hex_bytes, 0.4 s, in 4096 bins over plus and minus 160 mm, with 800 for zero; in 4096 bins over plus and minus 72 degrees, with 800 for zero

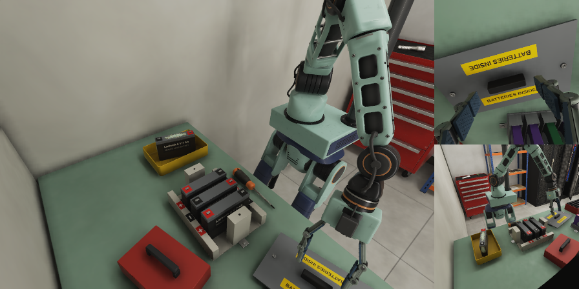R 247 567 270, -24 93 -29, 78 0 -63, 92. Base. Camera 636, 0 61 80, 100 0 0

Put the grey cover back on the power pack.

7FF80595080B7FB7FB556800800800
